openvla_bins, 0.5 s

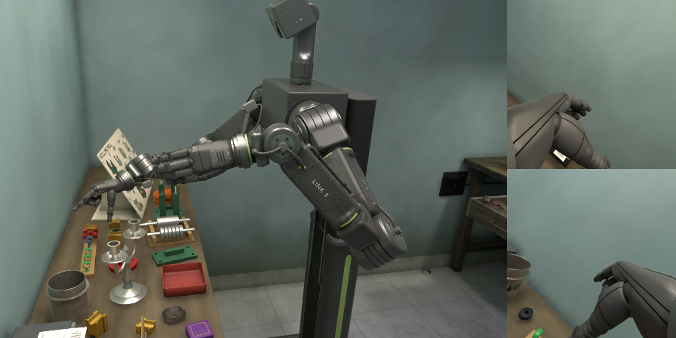R -449 125 1157, -35 93 -16, -73 -37 -57, 61, tips 13 -11 103, 13 89 104, 5 37 63, -8 34 55, -18 33 50. L -147 -22 788, -79 8 61, 57 -25 78, 81, tips 13 10 103, 18 -89 104, 3 -89 105, -11 -90 102, -24 -88 86. Base. Camera 689, 5 -94 -33

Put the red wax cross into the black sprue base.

133 134 126 126 134 118 192 128 128 128 128 128 128 128 128 128 128 128 128 128 128 128 128 128 128 128 128 128 255 128 128 128 128 128 128 128 128 128 128 128 128 128 128 128 128 128 128
